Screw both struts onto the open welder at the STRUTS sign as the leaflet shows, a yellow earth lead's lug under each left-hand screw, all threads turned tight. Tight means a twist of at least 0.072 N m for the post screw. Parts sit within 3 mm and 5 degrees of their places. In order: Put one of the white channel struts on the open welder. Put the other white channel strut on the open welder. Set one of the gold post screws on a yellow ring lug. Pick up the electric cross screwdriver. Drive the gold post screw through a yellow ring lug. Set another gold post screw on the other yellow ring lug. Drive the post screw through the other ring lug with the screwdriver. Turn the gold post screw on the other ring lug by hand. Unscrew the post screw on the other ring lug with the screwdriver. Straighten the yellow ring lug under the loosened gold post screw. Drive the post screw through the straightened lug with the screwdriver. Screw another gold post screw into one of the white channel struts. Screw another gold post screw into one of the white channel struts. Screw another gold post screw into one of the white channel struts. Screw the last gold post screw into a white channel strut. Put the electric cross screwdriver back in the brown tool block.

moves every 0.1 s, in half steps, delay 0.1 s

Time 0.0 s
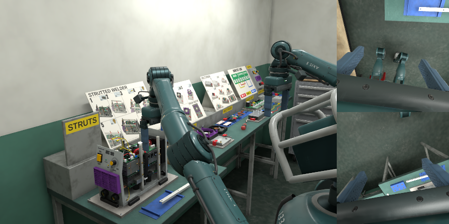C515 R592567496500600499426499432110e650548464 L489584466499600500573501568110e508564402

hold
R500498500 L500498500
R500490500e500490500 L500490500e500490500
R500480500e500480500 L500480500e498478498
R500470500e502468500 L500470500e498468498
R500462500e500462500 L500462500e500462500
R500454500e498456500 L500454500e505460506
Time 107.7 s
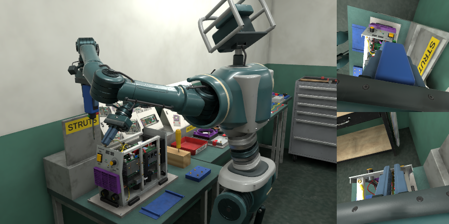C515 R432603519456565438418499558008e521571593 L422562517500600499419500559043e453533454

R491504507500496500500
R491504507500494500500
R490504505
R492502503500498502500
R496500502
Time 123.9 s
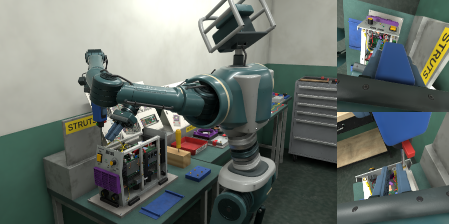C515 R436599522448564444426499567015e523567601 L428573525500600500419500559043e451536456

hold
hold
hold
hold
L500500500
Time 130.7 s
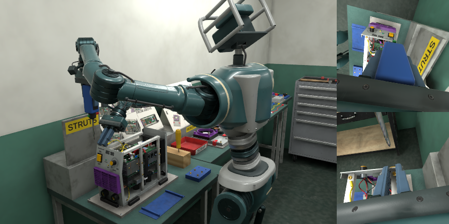C515 R428604522462565434413499549013e519570586 L423562517500600500419500559043e453533454

R500498502500528500500
R500498500500528500500
R500500498500526500500
R500500500500522500500
R500500500500514500500
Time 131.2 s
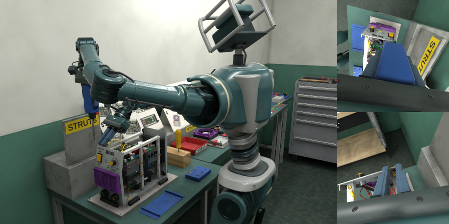C515 R428605522448565445427499568013e521569593 L423562517500600500419500559043e453533454

hold
hold
hold
R500502502
R500504502
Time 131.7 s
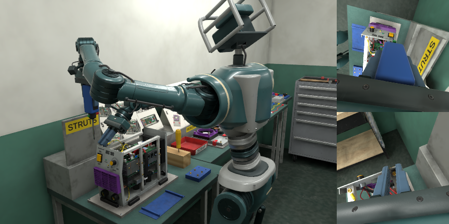C515 R428605522445565447430499571013e521568594 L423562517500600500419500559043e453533454

R500506502
R500504500
hold
hold
R500500500500500500487
hold
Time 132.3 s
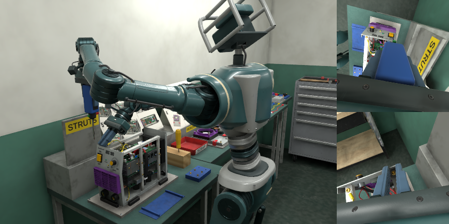C515 R428606522445565447429499571013e521569594 L423562517500600500419500559043e453533454

hold
hold
R500500500500498500500
R500500500500490500500
R500500500500478500500
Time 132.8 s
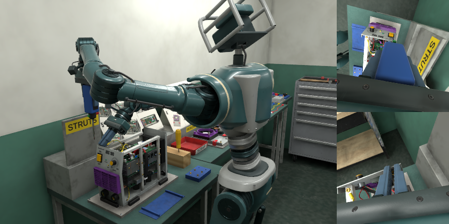C515 R428606522446565446429499570007e521569594 L423562517500600500419500559043e453533454

R500500500500472500500
R500500500500472500500
R500500500500474500500
R500500500500476502500
R500500500500486502500
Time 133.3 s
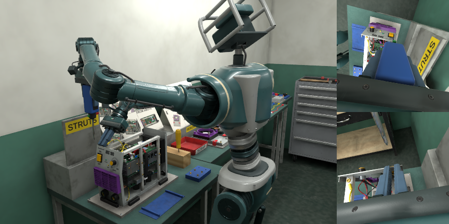C515 R428605522460565435415500552007e520570588 L423562517500600500419500559043e453533454

R500500500500496502510
R500500500502500500505
hold
R498500500500500500500
R500500498500502500500
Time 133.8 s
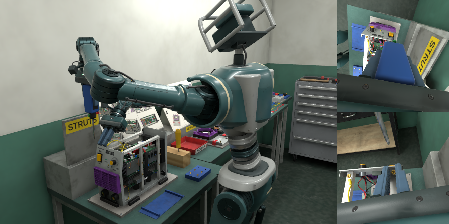C515 R428605522464565433412499547012e519570585 L423562517500600500419500559043e453533454

R500500500500512500500
R500500502500524500500
R498500502500530500500
R500498500500530500500
R500498500500526500500 L500498500
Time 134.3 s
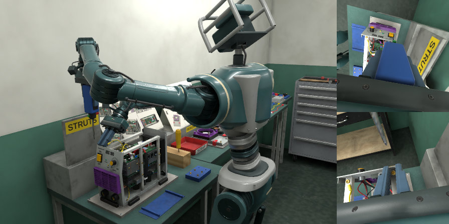C515 R428606522455565439419499559012e520570591 L423562517500600500419500559043e453533454

R500500500498522500500
R500500500
R500500500500504500500
R500500500
hold
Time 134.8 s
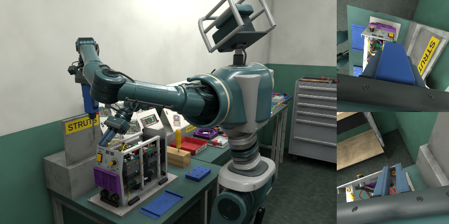C515 R428606522446565446429499571012e521568594 L422562517500600500419500559043e453533454

hold
R500500500500500500488
hold
hold
hold
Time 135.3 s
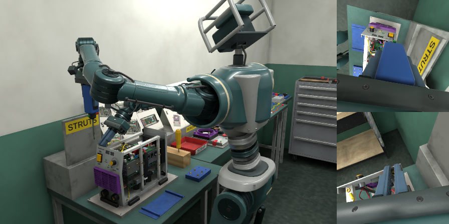C515 R428606522446565446429499571007e521568594 L422562517500600500419500559043e453533454

R500500500500498500500
R500500500500490500500
R500500500500480500500
R500500500500474500500
R500498500500472502500
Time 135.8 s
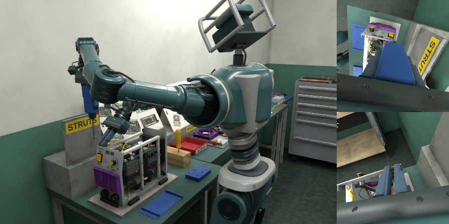C515 R428605522450565442424500565007e520569593 L422562517500600500419500559043e453533454

R500498500500472502500
R502498500500476502500
R500496500500486502500
hold
hold
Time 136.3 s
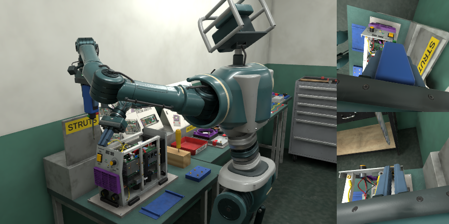C515 R428605522464565433412499547007e519570586 L422562517500600500419500559043e453533454

R500496500500500500500
hold
hold
hold
R500494500500498500500
hold
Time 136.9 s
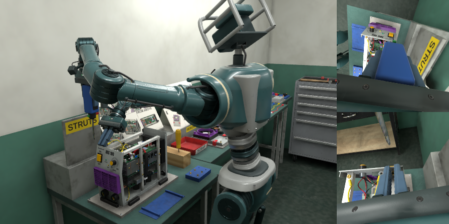C515 R428605522464565433412499547007e519570585 L422562517500600500419500559043e453533454

R500492500
R500494502498500502500
hold
hold
hold
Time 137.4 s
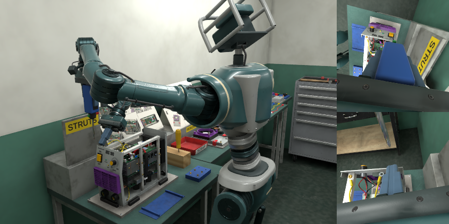C515 R428604522464565432411499546000e519569585 L423562517500600500419500559043e453533454

hold
R504498502500508500500
R506496501500514500500
R511498505502518500500
R511502505500518500500
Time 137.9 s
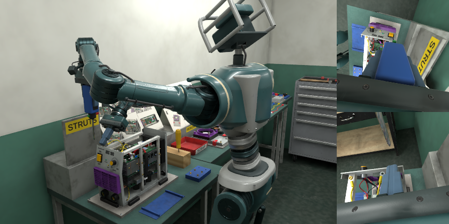C515 R429604522460565435414499551000e519570589 L422562517500600500419500559043e453533454

R508506503500514500500
R506508499
hold
R500502500
hold
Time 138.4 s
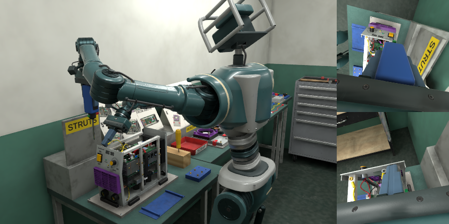C515 R430605523455565439419499558000e521570594 L422562517500600500419500559043e453533454

R500502498
hold
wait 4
R498500500
hold
hold
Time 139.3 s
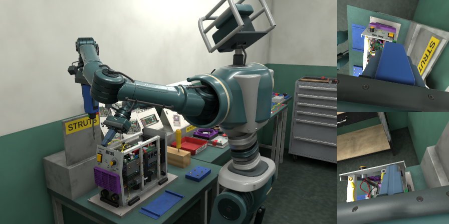C515 R430606522455565439419499558000e521570593 L422562517500600500419500559043e453533454

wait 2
R498500500
hold
R494500501
R494502503
R492500505
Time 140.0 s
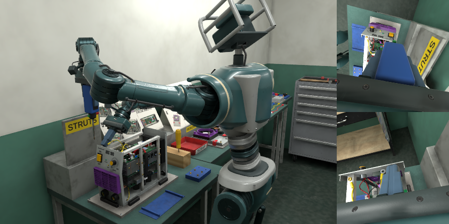C515 R430606523455565438418499558000e521570593 L423562517500600500419500559043e453533454

R492502503
R492502503
R492502503
hold
R496502500500500500500
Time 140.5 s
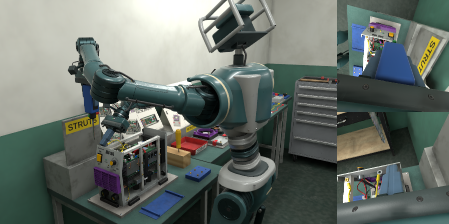C515 R428605524455565438418499558000e520570592 L423562517500600500419500559043e453533454

hold
R498502500
hold
R500500502
R502496504
R509492507
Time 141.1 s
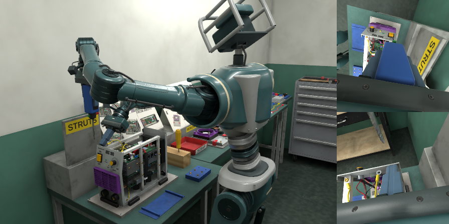C515 R428605524455565438418499558000e520570591 L422562517500600500419500559043e453533454

R515490507
R517488506
R517488504
R512492501
hold
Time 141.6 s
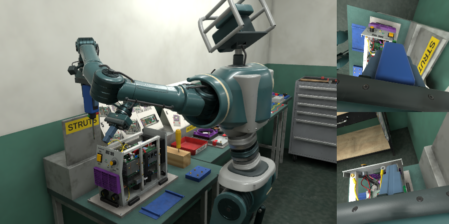C515 R432603525455565438419499558000e522569597 L422562517500600500419500559043e453533454

hold
hold
R497506492
R495512486
R494514484
R493512491
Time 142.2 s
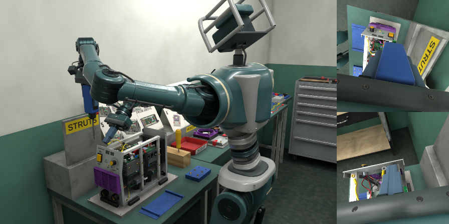C515 R431604524455565438418499558000e521570596 L423562517500600500419500559043e453533454

R495508492
R496504496
R496500500
R492500503
R490500505
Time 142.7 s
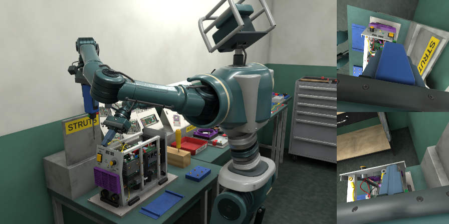C515 R430606522456565438418499558000e521570593 L423562517500600500419500559043e453533454

R489502507
R490502505
R491502507
R494500505
R500498504
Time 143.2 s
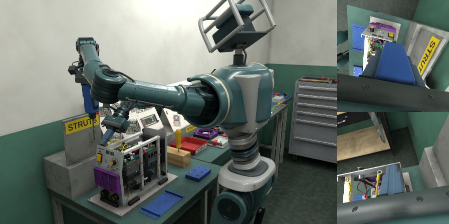C515 R428605524456565438418499558000e520570592 L423562517500600500419500559043e453533454

R506496501
R512496497
R511500491
R509502489
R505504491
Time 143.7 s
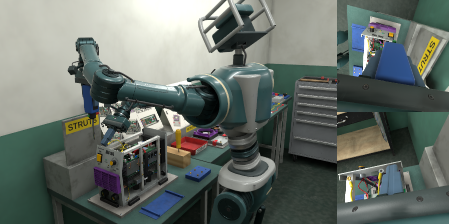C515 R430605523455565438418499558000e521570593 L423562517500600500419500559043e453533454

R500502496
R496502500
R494500503
R490500505
R488500505
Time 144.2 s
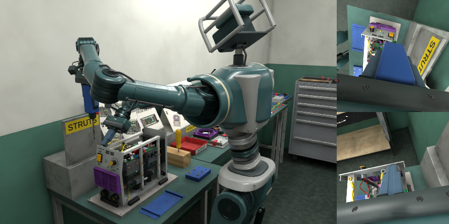C515 R430606523456565438418499558000e521570593 L423562517500600500419500559043e453533454

R490502505
R490502505
R495500507
R499498506
R506498501
